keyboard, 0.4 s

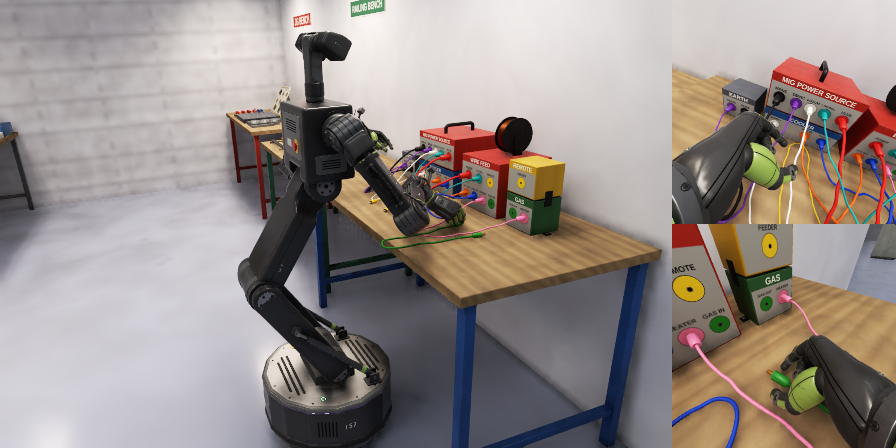R 414 630 1711, 39 79 47, 76 1 -64, 19, tips 14 23 124, 15 71 126, 7 44 73, -10 40 64, -21 39 58. L 209 441 2147, 63 62 -47, -60 1 -80, 19, tips 15 -23 124, 15 -70 126, 6 -43 74, -10 -40 66, -21 -39 60. Base. Camera 1457, -2 34 94, 100 5 0

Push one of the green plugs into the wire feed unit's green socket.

R> a12 r14 s11 middle 0 0 2 ring 0 -1 2 L> x1
